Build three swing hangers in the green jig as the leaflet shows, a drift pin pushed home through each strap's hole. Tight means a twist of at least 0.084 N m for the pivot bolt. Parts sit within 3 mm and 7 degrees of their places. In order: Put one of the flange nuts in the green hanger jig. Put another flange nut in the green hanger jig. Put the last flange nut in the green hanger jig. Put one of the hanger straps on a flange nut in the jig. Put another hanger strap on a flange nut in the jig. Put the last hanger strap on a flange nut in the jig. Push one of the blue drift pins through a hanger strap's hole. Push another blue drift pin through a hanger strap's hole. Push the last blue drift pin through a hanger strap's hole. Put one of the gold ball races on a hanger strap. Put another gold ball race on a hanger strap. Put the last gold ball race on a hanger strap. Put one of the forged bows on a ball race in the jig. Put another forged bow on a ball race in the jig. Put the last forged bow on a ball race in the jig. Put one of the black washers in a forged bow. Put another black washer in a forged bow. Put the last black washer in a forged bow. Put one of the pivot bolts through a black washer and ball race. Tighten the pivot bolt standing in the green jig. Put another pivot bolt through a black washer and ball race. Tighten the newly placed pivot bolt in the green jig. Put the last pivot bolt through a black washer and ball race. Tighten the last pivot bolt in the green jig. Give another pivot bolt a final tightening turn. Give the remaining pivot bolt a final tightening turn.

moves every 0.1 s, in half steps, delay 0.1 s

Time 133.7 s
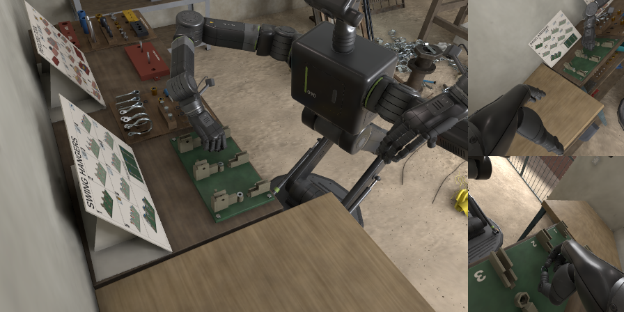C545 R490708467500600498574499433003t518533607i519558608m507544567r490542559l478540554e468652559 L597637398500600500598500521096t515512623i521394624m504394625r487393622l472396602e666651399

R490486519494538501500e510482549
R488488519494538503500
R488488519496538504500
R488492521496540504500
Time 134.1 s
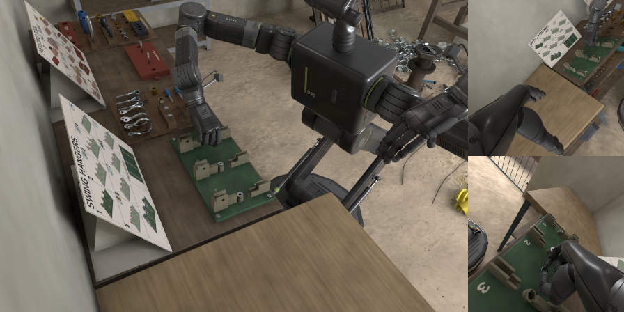C545 R487705470498600495554497416003t518533607i519558608m507544567r490542559l478540554e470649569 L597637398500600500598500521096t515512623i521394624m504394625r487393622l472396602e666651399

R488494521494540503500
R488496519494538503500
R488496519496538504500
R488498519496538504500
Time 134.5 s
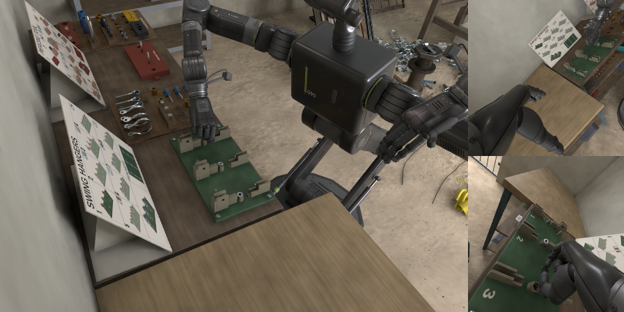C545 R484704474494600493529495404003t518533607i519558608m507544567r490542559l478540554e472648577 L597637398500600500598500521096t515512623i521394624m504394625r487393622l472396602e666651399

R490500519496538504500e510494525
R490500519496538504500e510492519
R489502517498536504500e505496514
R491504515498528502500
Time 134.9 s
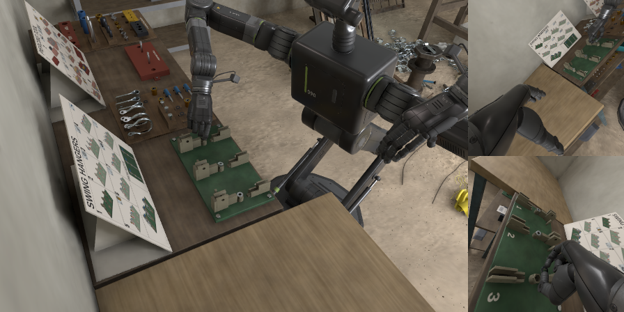C545 R482704477489599492503492400003t518533607i519558608m507544567r490542559l478540554e474647582 L597637398500600500598500521096t515512623i521394624m504394625r487393622l472396602e666651399

R495500508498518502500
R497500506500510502500
hold
hold
